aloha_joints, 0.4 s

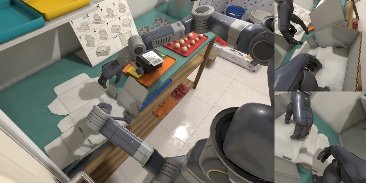R joints 22 79 -101 70 81 -34 -16, 602 -7 901, 21 -4 -98, 46 89 6, 43, tips 15 19 124, 24 77 125, 6 77 125, -10 40 65, -21 39 59. L joints 1 18 3 89 28 -82 -59, 508 140 838, 9 5 -99, -58 82 -1, 57, tips 15 -11 124, 21 -83 125, 4 -83 125, -12 -84 122, -27 -85 109. Torso joints 606. Base. Camera 162 411 1544, 36 -54 -76, -82 -58 2
[0.019, 0.321, 0.055, 1.555, 0.490, -1.439, -1.023, 0.60, 0.015, -0.011, 0.124, 0.021, -0.083, 0.125, 0.004, -0.083, 0.125, -0.012, -0.084, 0.122, -0.027, -0.085, 0.109, 0.388, 1.373, -1.765, 1.219, 1.422, -0.593, -0.276, 0.45, 0.015, 0.019, 0.124, 0.024, 0.077, 0.125, 0.006, 0.077, 0.125, -0.010, 0.040, 0.065, -0.021, 0.039, 0.059, 0.606, 0.000, 0.000, 0.000]

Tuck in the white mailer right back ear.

[0.024, 0.305, 0.061, 1.528, 0.507, -1.413, -1.053, 0.59, 0.015, -0.011, 0.124, 0.021, -0.083, 0.126, 0.004, -0.082, 0.125, -0.012, -0.084, 0.122, -0.027, -0.085, 0.109, 0.373, 1.330, -1.767, 1.173, 1.420, -0.572, -0.316, 0.35, 0.015, 0.023, 0.124, 0.024, 0.071, 0.125, 0.006, 0.073, 0.125, -0.010, 0.040, 0.066, -0.021, 0.039, 0.060, 0.605, 0.000, 0.000, 0.000]
